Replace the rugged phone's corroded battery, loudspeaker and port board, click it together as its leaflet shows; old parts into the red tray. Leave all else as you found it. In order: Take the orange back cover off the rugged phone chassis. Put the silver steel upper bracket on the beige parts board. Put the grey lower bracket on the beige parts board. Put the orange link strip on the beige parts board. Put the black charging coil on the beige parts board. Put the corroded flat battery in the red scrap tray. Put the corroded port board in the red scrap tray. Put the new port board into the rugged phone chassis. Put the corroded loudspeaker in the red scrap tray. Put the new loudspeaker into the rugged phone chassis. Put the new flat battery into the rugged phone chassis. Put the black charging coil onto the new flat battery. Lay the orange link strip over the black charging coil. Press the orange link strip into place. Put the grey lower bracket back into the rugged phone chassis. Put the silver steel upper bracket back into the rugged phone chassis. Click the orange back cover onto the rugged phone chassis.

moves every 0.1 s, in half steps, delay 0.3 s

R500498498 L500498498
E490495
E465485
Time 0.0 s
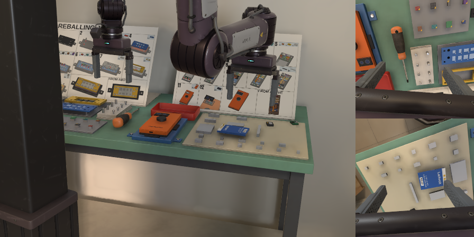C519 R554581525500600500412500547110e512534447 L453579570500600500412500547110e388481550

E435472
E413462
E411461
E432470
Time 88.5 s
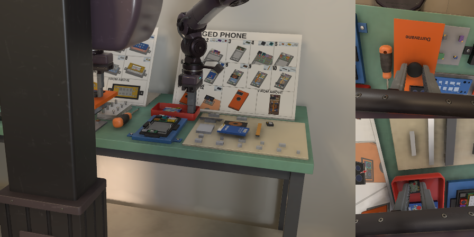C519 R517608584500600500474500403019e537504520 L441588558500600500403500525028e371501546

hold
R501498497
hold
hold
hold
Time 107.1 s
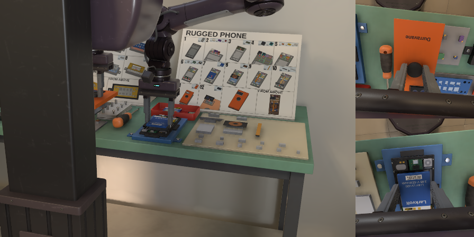C519 R491603540500600500403500526058e553509510 L441588558500600500403500525028e371501546

R501510497
R501504497
hold
hold
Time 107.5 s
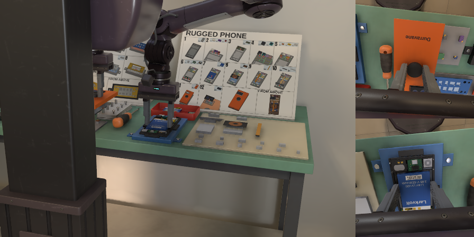C519 R491605540500600500403500526058e553510510 L441588558500600500403500525028e371501546

hold
R501494497
R501488497
R501484497
R501484497
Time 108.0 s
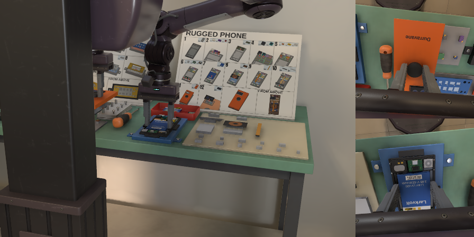C519 R491606540500600500403500526058e553510510 L441588558500600500403500525028e371501546

R499490498
R499496498
hold
hold
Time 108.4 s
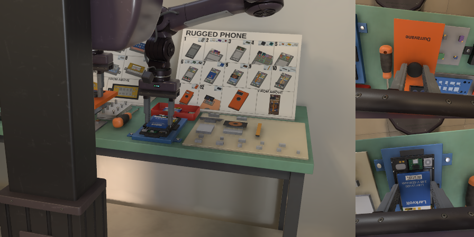C519 R491603540500600500403500526058e553509510 L441588558500600500403500525028e371501546

R501506497
R501514497
R499514498
R499510498
hold
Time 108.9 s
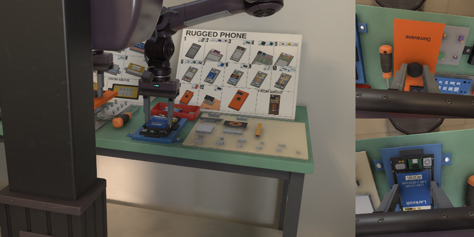C519 R491603540500600500403500526058e553510510 L441588558500600500403500525028e371501546

hold
hold
R501496497
R501488497
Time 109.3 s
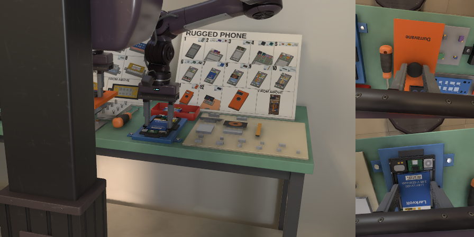C519 R491606540500600500403500526058e553511510 L441588558500600500403500525028e371501546

R499484498
R499484498
R501488497
R501494497
hold
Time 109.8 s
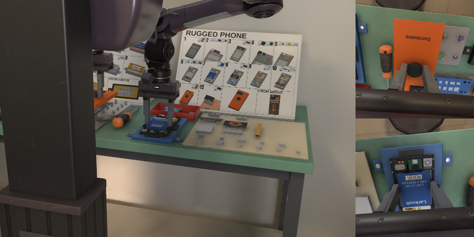C519 R491604540500600500403500526058e553510510 L441588558500600500403500525028e371501546

hold
R501508497
R501514497
R501514497
R501510497
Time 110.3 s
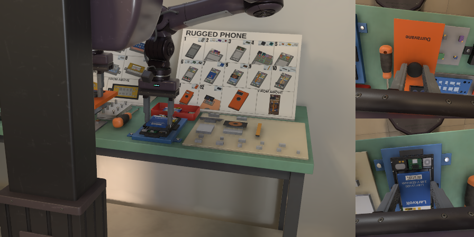C519 R491603540500600500403500526058e553509510 L441588558500600500403500525028e371501546

hold
R501500497
hold
hold
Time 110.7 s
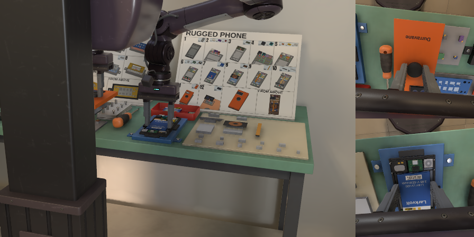C519 R491606540500600500403500526058e553511510 L441588558500600500403500525028e371501546

R501500497500500500510
hold
hold
hold
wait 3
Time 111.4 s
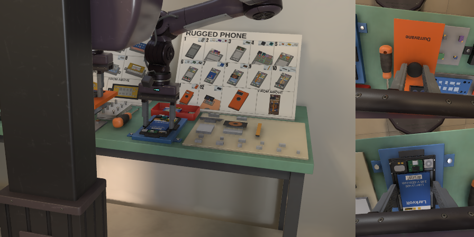C519 R491606540500600500403500526068e553511510 L441588558500600500403500525028e371501546

hold
R501488497500500500512e498488505
R504474498
R519458503
R540450507
R567460515
R591478520
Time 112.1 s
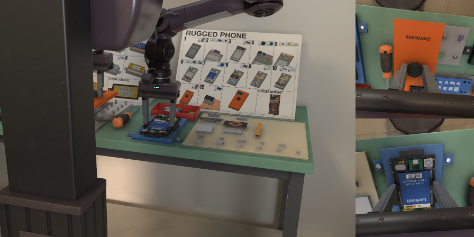C519 R491603540500600500403500526068e553509510 L441588558500600500403500525028e371501546

R601490522
R602496524e541482463
R601500522e532482469
R599498523e529482470
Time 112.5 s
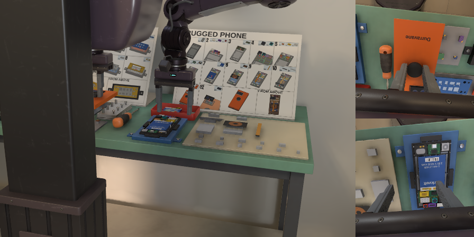C519 R505595543500600500403500526080e563503505 L441588558500600500403500525028e371501546

R599498523
R596498522
R584502518
R569502514
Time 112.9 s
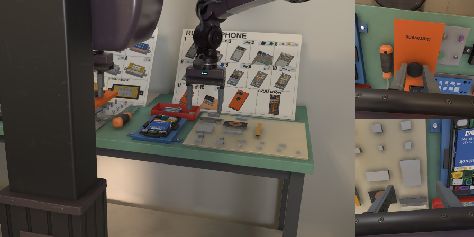C519 R527595549500600500403500526080e571499496 L441588558500600500403500525028e371501546

R545504509
R526506504
R511504500
hold
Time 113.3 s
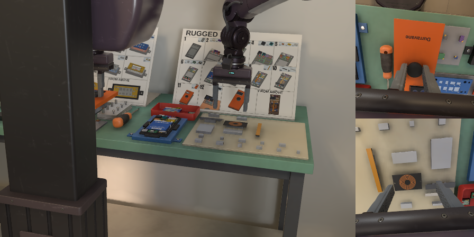C519 R546596554500600500403500526080e575498491 L441588558500600500403500525028e371501546

hold
hold
hold
R496498500
hold
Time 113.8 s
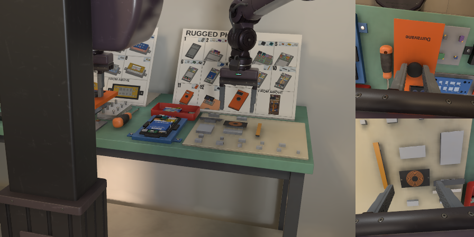C519 R550597554500600500403500526080e575498491 L441588558500600500403500525028e371501546

hold
hold
R498518494
R496536491
R499542492
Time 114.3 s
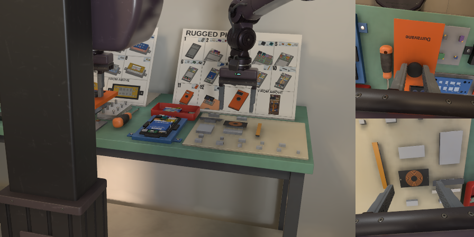C519 R549596555500600500403500526080e575498491 L441588558500600500403500525028e371501546

R498538496
R498528496
R498518496e491506510
R499508498e493500509
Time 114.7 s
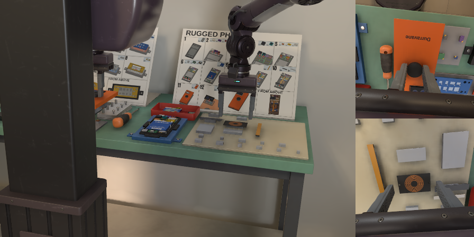C519 R549603554500600500403500526080e574501492 L441588558500600500403500525028e371501546

hold
hold
hold
R499498498500502500460
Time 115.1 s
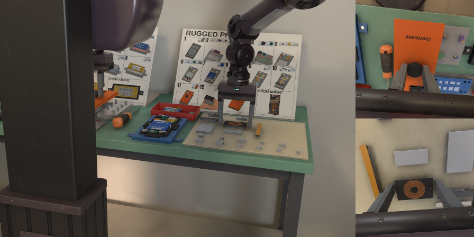C519 R549608554500600500403500526080e573503493 L441588558500600500403500525028e371501546

R499498498500502500460
R499498498500500500460
hold
hold
R497498497502500499460
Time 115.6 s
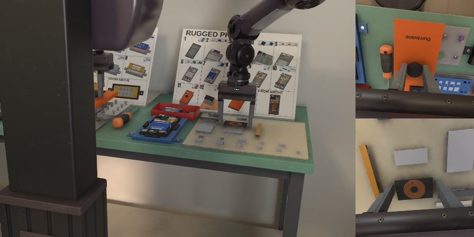C519 R549608554500600500404500526080e573503493 L441588558500600500403500525028e371501546

R497498497502500499490
R499498498500500500490
R501492497500500500490
R499482498
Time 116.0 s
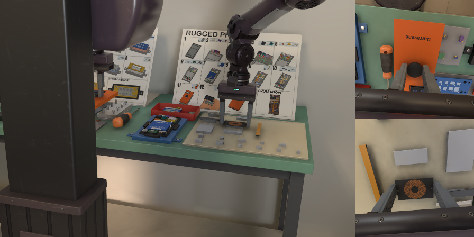C519 R549608554500600500403500526070e573503493 L441588558500600500403500525028e371501546

R489466496
R473448492
R447448488
R416466482
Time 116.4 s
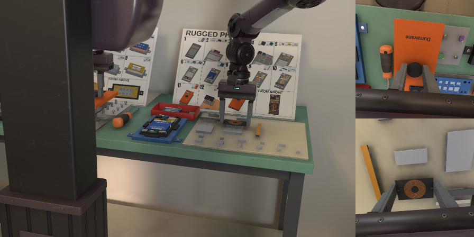C519 R549606554500600500404500526070e574502492 L441588558500600500403500525028e371501546

R397484479e476502534
R395494478e468504542
R395498478
R395500478
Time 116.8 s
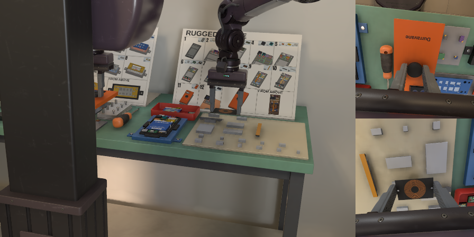C519 R538597551500600501404500526070e574500493 L441588557500600500403500525028e371501546

R396500477
R396502477
R404506480
R420516482
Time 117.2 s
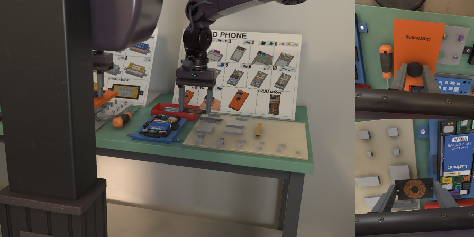C519 R515596547500600500404500526070e566502501 L441588558500600500403500525028e371501546

R447522488e462516523
R477526492e477510512
R497520497
R503510497
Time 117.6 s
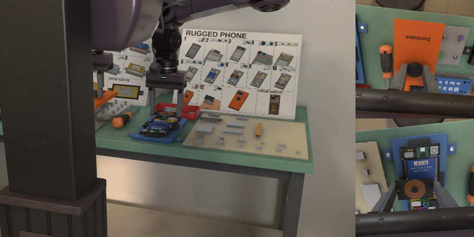C519 R494598543500600500404500526070e555507510 L441588558500600500403500525028e371501546

hold
hold
hold
hold
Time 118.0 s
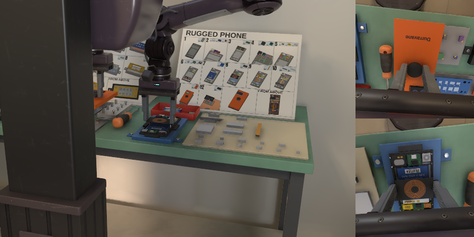C519 R491603542500600500404500526070e552509511 L441588558500600500403500525028e371501546

hold
hold
R504498498
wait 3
R501508497
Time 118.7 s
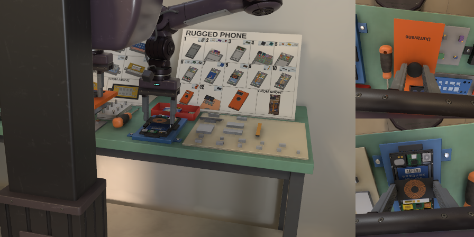C519 R491603542500600500403500526070e553509511 L441588558500600500403500525028e371501546

R501514497
R501516497
R501512497
hold
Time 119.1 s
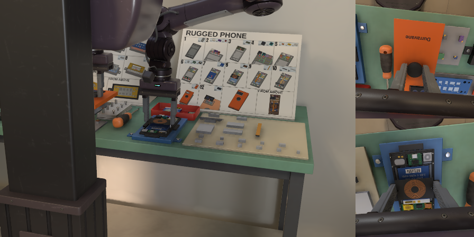C519 R491604542500600500403500526070e553509511 L441588558500600500403500525028e371501546

hold
hold
R501502497500500500510
hold
hold
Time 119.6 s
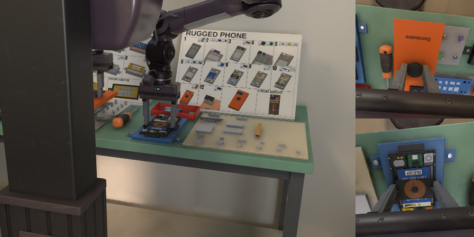C519 R491606542500600500403500526070e552510511 L441588558500600500403500525028e371501546

hold
hold
R499500498
hold
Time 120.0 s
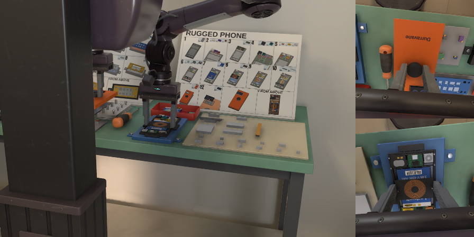C519 R492606542501600500403501526074e552510511 L441588558500600500403500525028e371501546

hold
hold
hold
R501486497
R506472498
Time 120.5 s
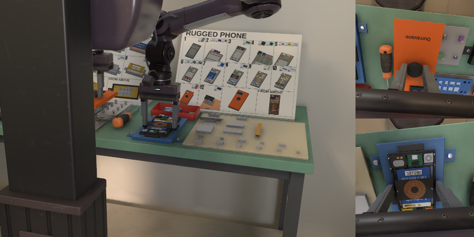C519 R491606542500600500403500526080e552510511 L441588558500600500403500525028e371501546

R521456498
R542446497e535454489
R572458495e549444477
R596476496e562460456
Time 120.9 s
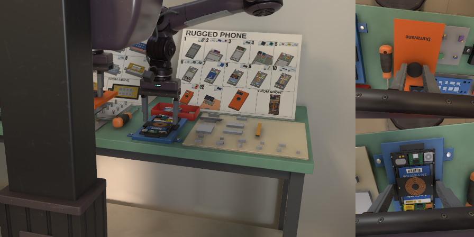C519 R492602542500600500403500526080e553509511 L441588558500600500403500525028e371501546

R605492496e561478445
R608498497e554484444
R606500498
R605498496
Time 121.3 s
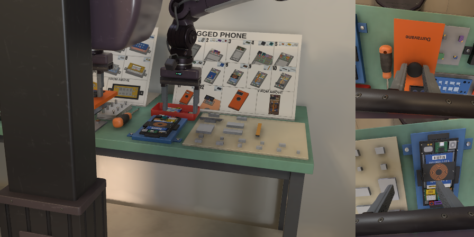C519 R506594542500600500403500526080e564499504 L441588558500600500403500525028e371501546

R605498496
R605498496
R603500497e522488460
R601500498e516486467
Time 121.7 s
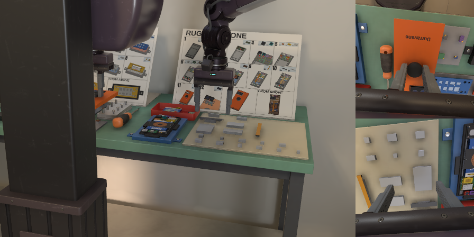C519 R533594542500600500403500526080e575496491 L441588558500600500403500525028e371501546

R589500499
R571502498
R549504496
R527506497
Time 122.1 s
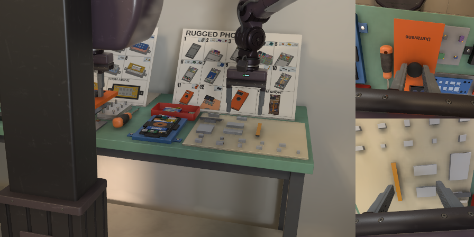C519 R556594542500600500404500526080e581494481 L441588558500600500403500525028e371501546

R510504498
hold
hold
hold
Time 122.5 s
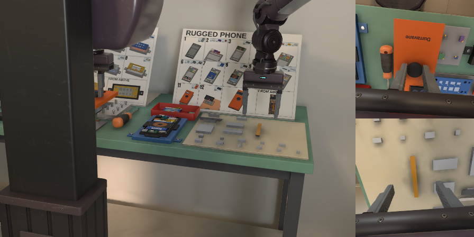C519 R566596541500600500403500526080e582494477 L441588558500600500403500525028e371501546

hold
hold
R495498498
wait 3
R499506498500500500460
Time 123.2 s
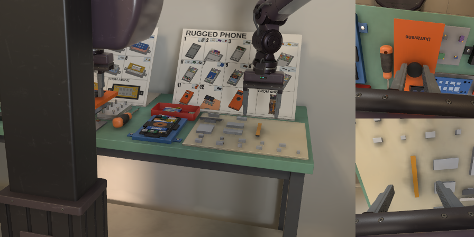C519 R565596542500600500403500526080e582494477 L441588558500600500403500525028e371501546

R499516498500500500460
R497520499500500500460
R497520499
R499518498500500500460
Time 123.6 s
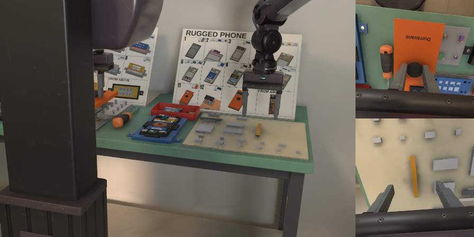C519 R565597542500600500403500526080e582494477 L441588558500600500403500525028e371501546

R499518498500500500469
R498520496
R498520496
R497516499
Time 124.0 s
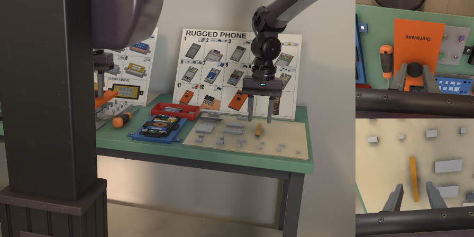C519 R565601542500600500403500526040e582496479 L441588558500600500403500525028e371501546

R497514499
hold
hold
R499498498
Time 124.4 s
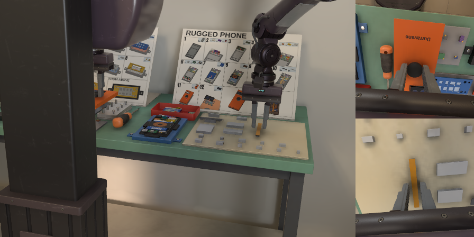C519 R565606542500600500403500526020e581498480 L441588558500600500403500525028e371501546

hold
hold
hold
R497498499500500500480
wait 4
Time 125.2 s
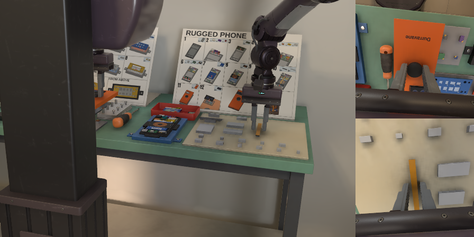C519 R565607542500600500403500526020e581499480 L441588558500600500403500525028e371501546

hold
R497492499
R499480498
R487464499
R466450497
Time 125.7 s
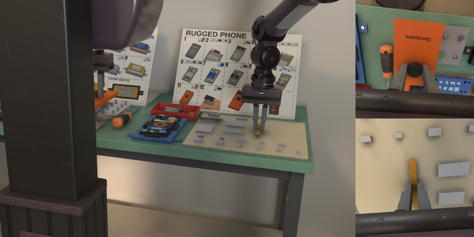C519 R565607542500600500403500526010e581499480 L441588558500600500403500525028e371501546

R436452499
R409470502
R392486503
R388496503e473508553
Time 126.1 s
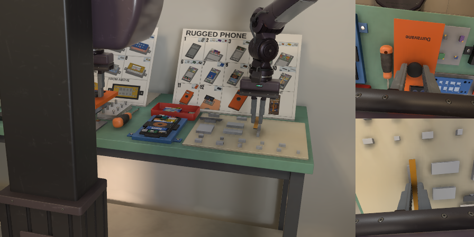C519 R562600542500600500403500526010e581496479 L441588558500600500403500525028e371501546

R387498501e468508557
R388498503e461514560
R388498503e456516560
R389498500e450516561
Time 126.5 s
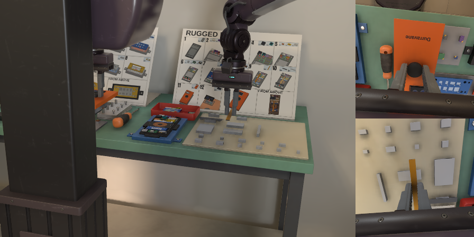C519 R540596542500600500403500526010e578497486 L441588558500600500403500525028e371501546

R390500502e442516562
R392500501e435516561
R400506502
R413514500
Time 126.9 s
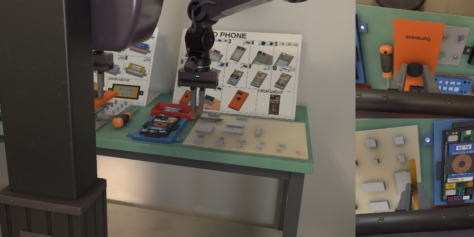C519 R516596543500600500403500526010e568500499 L441588558500600500403500525028e371501546

R441520499
R473524498
R495520498
R501508497
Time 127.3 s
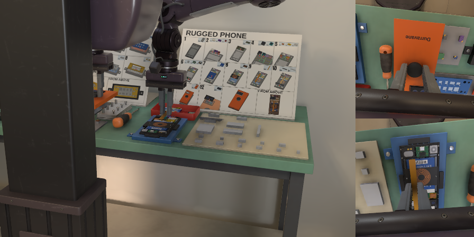C519 R494598544500600499403501526010e554504511 L441588558500600500403500525028e371501546

hold
hold
hold
hold
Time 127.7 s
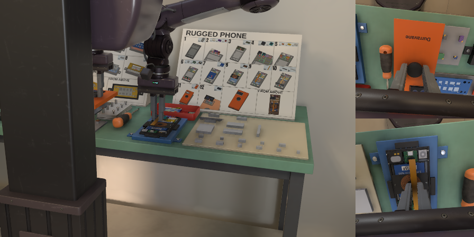C519 R490602544500600500403500526010e551507512 L441588558500600500403500525028e371501546

hold
R505500496
hold
hold
hold
